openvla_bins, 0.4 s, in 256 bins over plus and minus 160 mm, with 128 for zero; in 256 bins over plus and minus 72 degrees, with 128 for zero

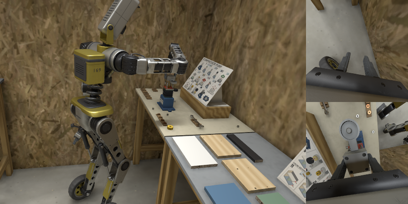R 122 -179 1632, -11 93 36, -96 0 -29, 60. L -622 317 1831, -53 73 43, 21 -38 90, 40. Base. Camera 1448, 11 -92 -36

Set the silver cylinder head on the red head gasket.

126 128 133 128 128 128 114 128 128 128 128 128 128 92 128 128 128
